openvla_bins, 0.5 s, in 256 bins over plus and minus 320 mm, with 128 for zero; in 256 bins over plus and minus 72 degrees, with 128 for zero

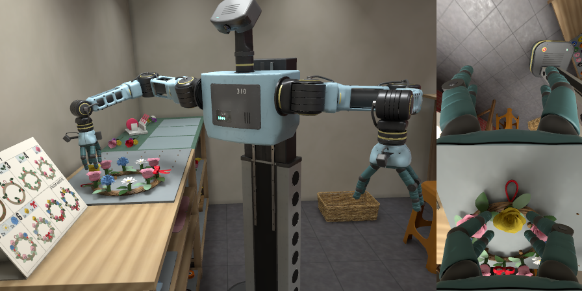R -499 70 1458, 11 96 27, -11 -26 96, 54, tips 19 -36 131, 19 35 131, -19 35 131, -19 -35 131. L 403 122 868, 5 97 25, -79 -12 61, 112, tips 19 66 131, 19 -66 131, -19 -66 131, -19 66 131. Base. Camera 513, -5 -97 -25

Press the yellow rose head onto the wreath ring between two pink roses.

131 125 128 129 129 124 35 128 134 128 128 122 128 128 122 128 128 134 128 128 128 128 128 128 128 255 128 128 128 128 128 128 128 128 128 128 128 128 128 128 128
